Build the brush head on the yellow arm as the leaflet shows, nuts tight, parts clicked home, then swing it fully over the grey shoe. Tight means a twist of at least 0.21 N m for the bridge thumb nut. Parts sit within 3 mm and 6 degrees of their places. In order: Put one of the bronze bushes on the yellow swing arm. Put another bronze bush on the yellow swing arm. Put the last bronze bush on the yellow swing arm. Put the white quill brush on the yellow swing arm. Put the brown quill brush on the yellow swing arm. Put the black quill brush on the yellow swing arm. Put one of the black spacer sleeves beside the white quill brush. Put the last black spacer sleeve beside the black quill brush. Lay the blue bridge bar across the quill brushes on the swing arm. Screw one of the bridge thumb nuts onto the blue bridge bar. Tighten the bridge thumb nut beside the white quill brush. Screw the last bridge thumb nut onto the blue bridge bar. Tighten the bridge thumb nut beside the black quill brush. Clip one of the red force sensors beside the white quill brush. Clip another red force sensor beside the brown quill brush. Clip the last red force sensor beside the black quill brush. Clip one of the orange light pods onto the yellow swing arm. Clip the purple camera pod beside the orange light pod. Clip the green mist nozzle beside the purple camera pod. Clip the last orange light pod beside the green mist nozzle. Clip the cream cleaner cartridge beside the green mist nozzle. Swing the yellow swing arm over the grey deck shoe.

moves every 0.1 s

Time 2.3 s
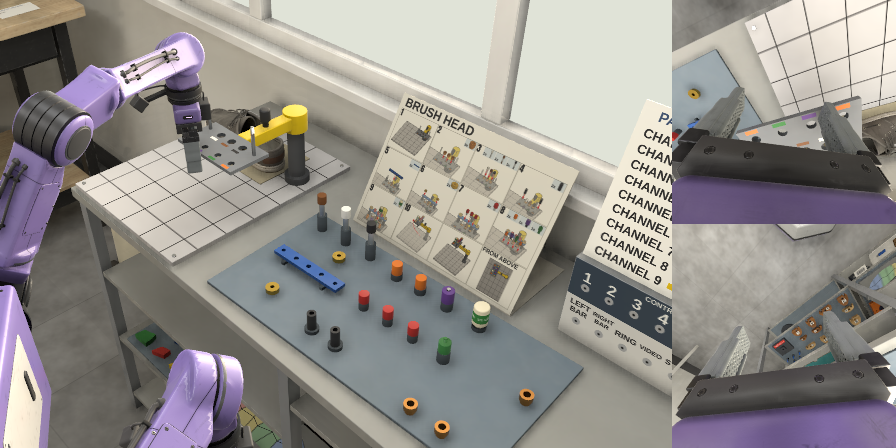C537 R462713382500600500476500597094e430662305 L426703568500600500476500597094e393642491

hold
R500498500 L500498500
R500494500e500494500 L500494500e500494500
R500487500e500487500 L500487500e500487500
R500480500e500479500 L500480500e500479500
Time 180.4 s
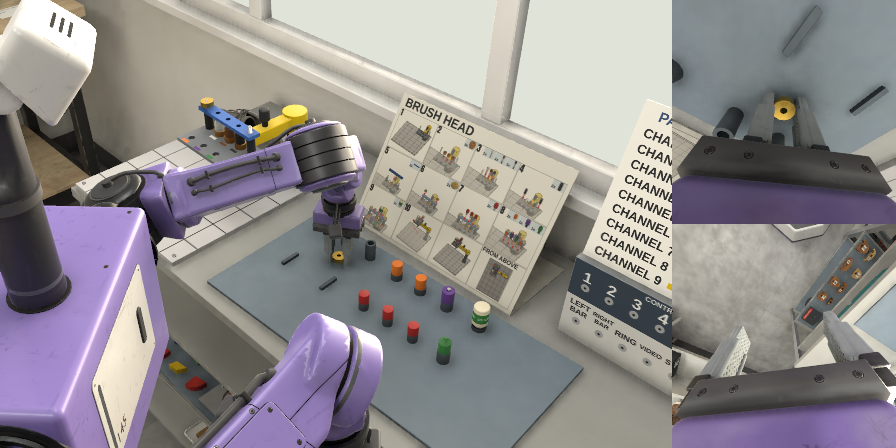C537 R496672353500600500503500600094e444620287 L499749543500600500404500527026e492644476

L500491501500499500500
L498480501500497500500
L494464504500491500500
L487453508500486500500e492474495
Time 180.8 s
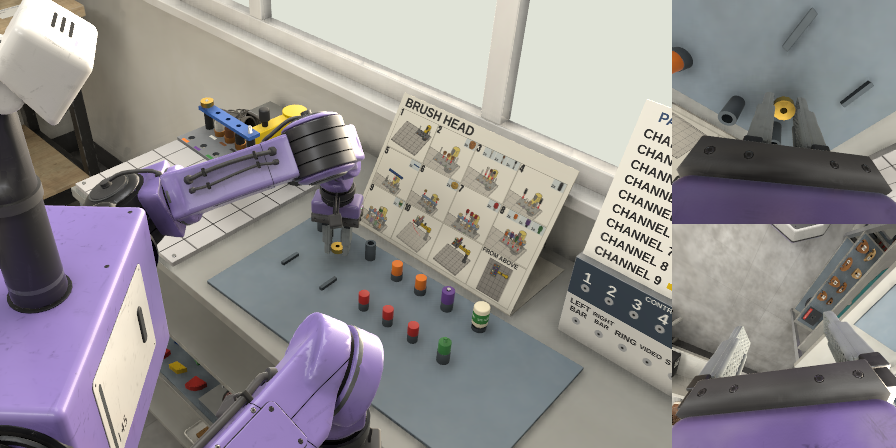C537 R497672353500600500503500600094e444620287 L499744543500600500403500523026e491640475

L481445512500482500500e490472496
L476443515499481500500e488472499
L474442518499480500500e487472502
L472442519499481501500
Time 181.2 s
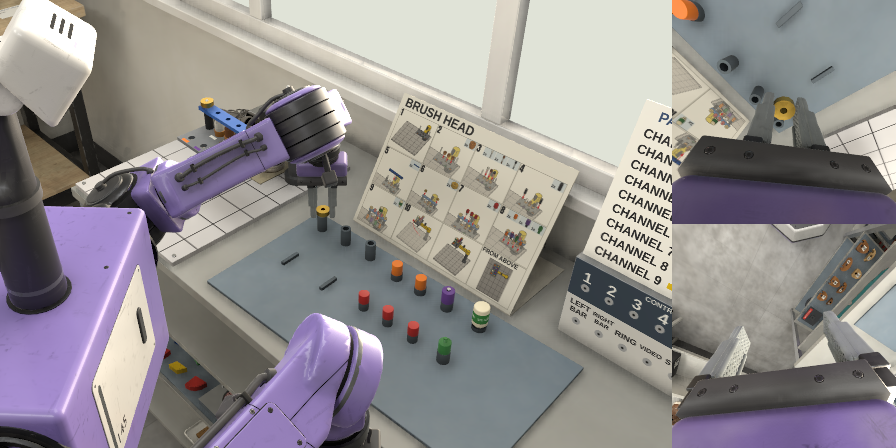C537 R496672353500600500503500600094e444621287 L490721549501600500400501498026e487630474

L471442520500481501500
L470443520500481501500e484476506
L469443520500480500500e484478508
L469444521500480500500e484480510
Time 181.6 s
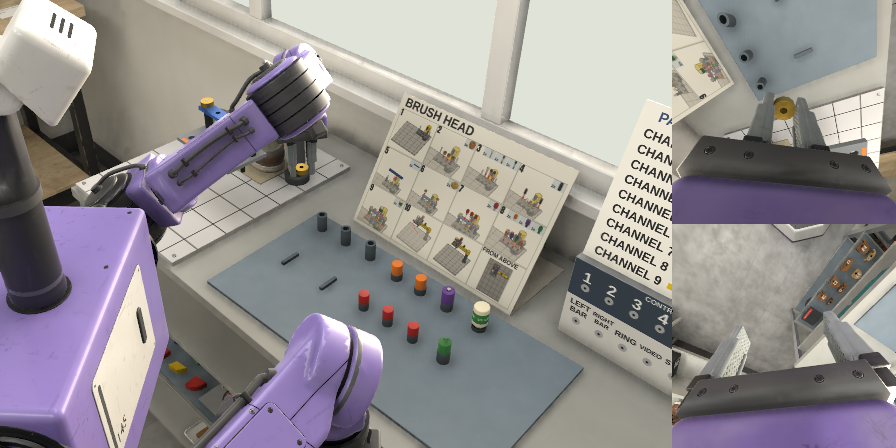C537 R496672353500600500503500600094e444621287 L480701556500600500403500474026e482621476

L468445522500481500500e483481512
L466448523500481500500e482483516
L461457527500481500500e481486522
L457469529500481501500e482491528
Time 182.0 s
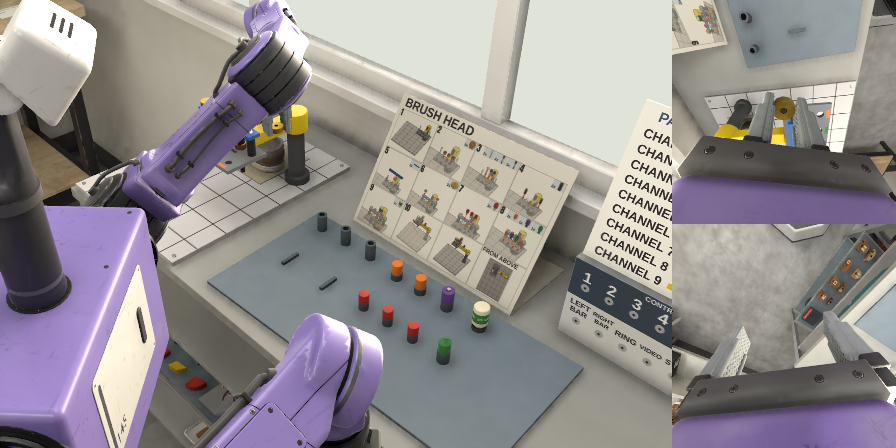C537 R496672353500600500503500600094e444621287 L467683565501600500412501452026e475614481

L458487529500481501500e486498530
L464502525500481500500e491504527
L476512516500484500500e496506520
L488514508500488500500
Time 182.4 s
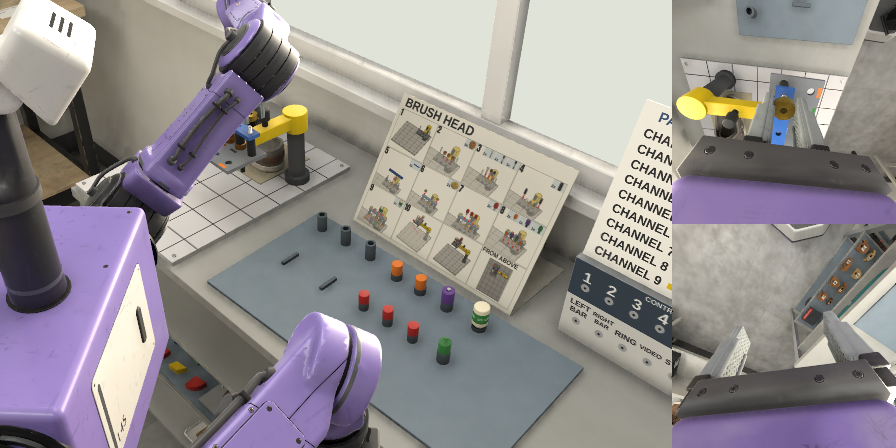C537 R496672353500600500503500600094e444621287 L456683573500600499423500436026e471614491

L496510502501493501500
hold
hold
hold
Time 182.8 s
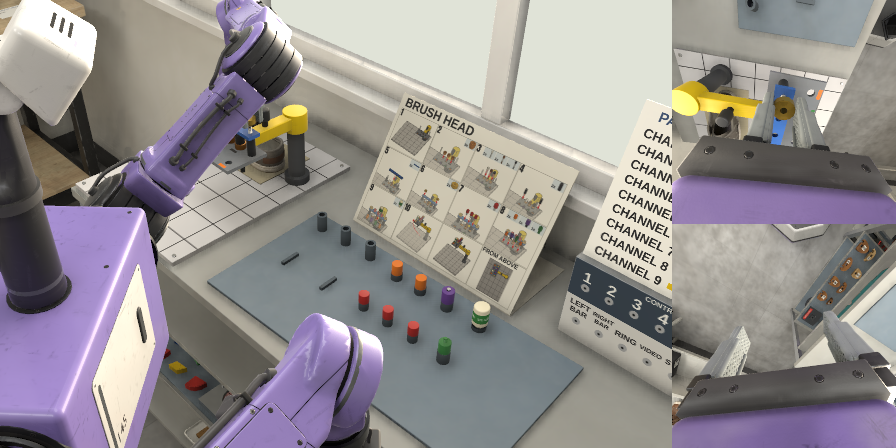C537 R496672353500600500503500600094e444620287 L455686573500600500427500431026e472615492

hold
hold
L500501500
L500503500
L500505500
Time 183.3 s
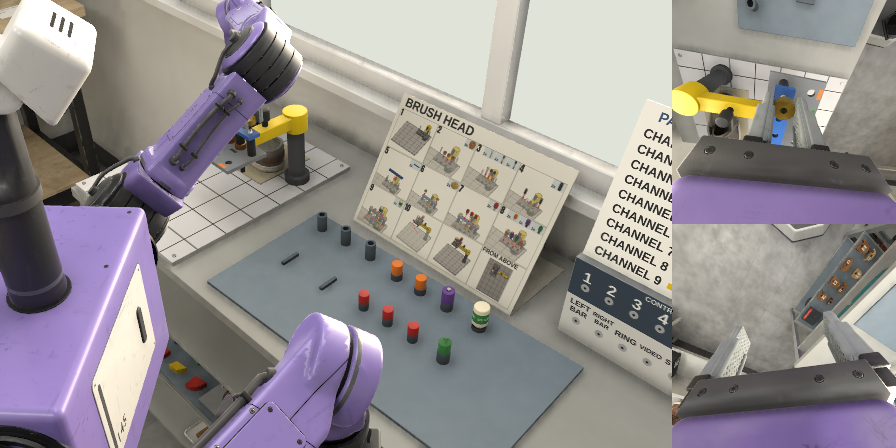C537 R496672353500600500503500600094e444620287 L455686573500600500427500431026e472615492

L500506500
L500507500
L500507500
L500506500
